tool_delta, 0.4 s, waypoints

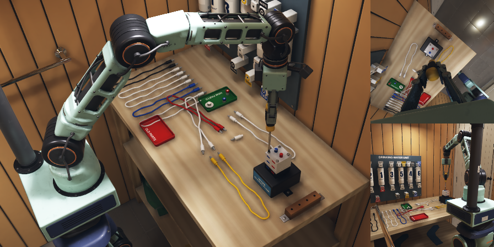R 169 878 907, 0 100 0, -14 0 -99, 28. Base. Camera 2037, -6 70 71, 100 9 0

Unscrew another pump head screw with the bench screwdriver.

R501500498500500500472 B500500500
